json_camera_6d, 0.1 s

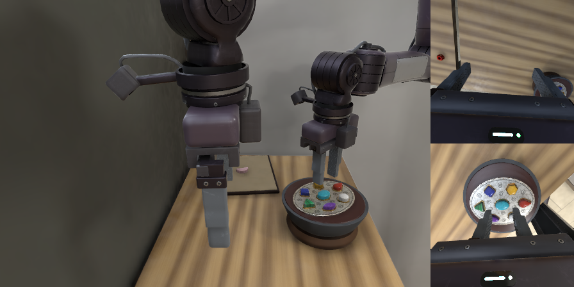R 227 63 598, 8 90 43, 83 -29 47, 36. L 8 64 340, 8 90 42, 8 -43 90, 110. Base. Camera 461, -7 -90 -42
{"right": {"position": [0.227, 0.063, 0.598], "rotation": [-0.553, -0.316, 0.771, 0.829, -0.295, 0.475], "gripper": 0.036}, "left": {"position": [0.008, 0.064, 0.340], "rotation": [-0.994, 0.035, 0.102, 0.078, -0.429, 0.900], "gripper": 0.110}, "base": [0.000, 0.000, 0.000]}

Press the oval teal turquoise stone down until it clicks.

{"right": {"position": [0.224, 0.026, 0.581], "rotation": [-0.554, -0.316, 0.770, 0.829, -0.294, 0.475], "gripper": 0.076}, "left": {"position": [0.008, 0.064, 0.340], "rotation": [-0.994, 0.035, 0.103, 0.078, -0.428, 0.900], "gripper": 0.110}, "base": [0.000, 0.000, 0.000]}
